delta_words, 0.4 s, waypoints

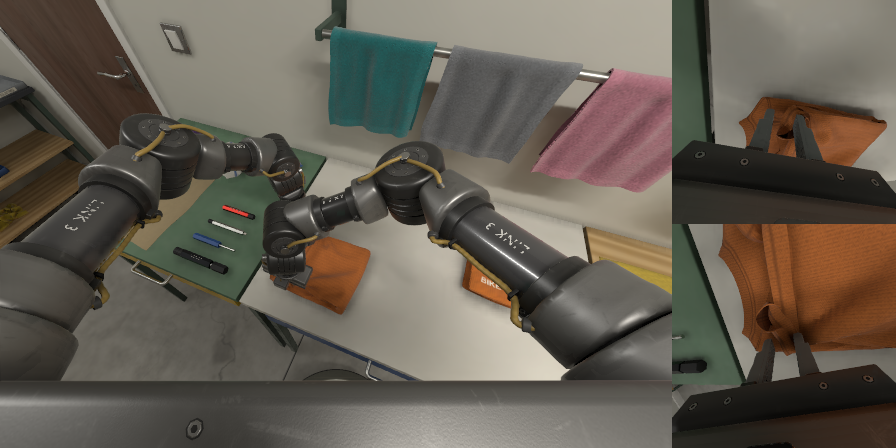R -128 669 297, -14 97 20, 92 20 -34, 28. L -88 670 453, 20 97 -11, 91 -22 -35, 28. Base. Head 0 54. Camera 1558, 0 81 58, 100 0 0

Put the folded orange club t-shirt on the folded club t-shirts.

R left 59 up 9 away 23 tipaway 5 ccw 1 tipleft 13 L left 52 up 3 away 19 tipaway 3 tipleft 9 B500500500
